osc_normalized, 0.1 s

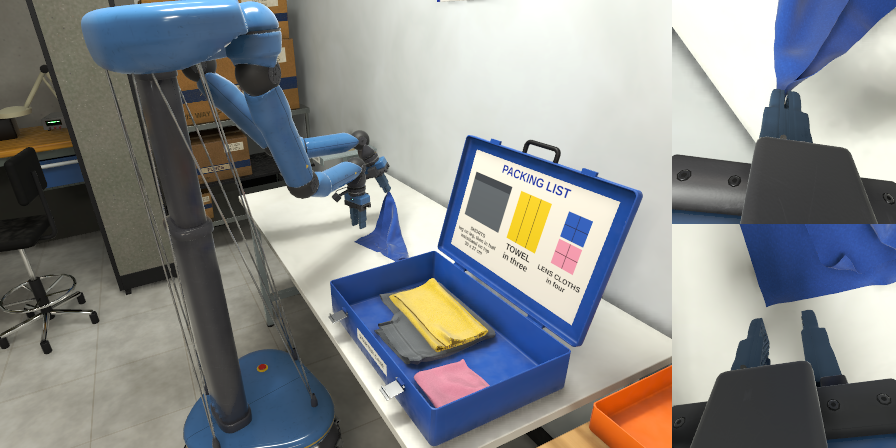R 493 -44 84, 0 -1 -100, 9 -100 1, 32. L 663 -11 170, 35 -27 -90, -51 75 -42, 2. Base. Camera -447 -1327 850, 49 76 -43, 82 -57 -7

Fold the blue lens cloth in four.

[0.002, 0.003, -0.065, 0.000, 0.000, 0.000, 0.32, 0.000, 0.000, 0.000, 0.000, 0.000, 0.000, 0.93, 0.000, 0.000, 0.000]
